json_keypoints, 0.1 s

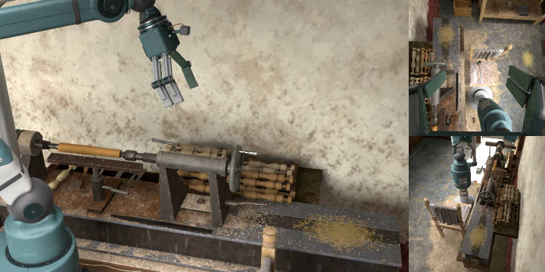R 516 -19 618, 32 -31 -89, -51 -85 11, 158. Camera 246 -1465 1274, 19 86 -48, 97 -23 -1
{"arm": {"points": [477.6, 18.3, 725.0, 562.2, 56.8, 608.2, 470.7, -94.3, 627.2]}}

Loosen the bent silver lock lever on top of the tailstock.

{"arm": {"points": [472.8, 56.7, 702.3, 545.6, 80.7, 587.1, 474.9, -36.8, 600.3]}}
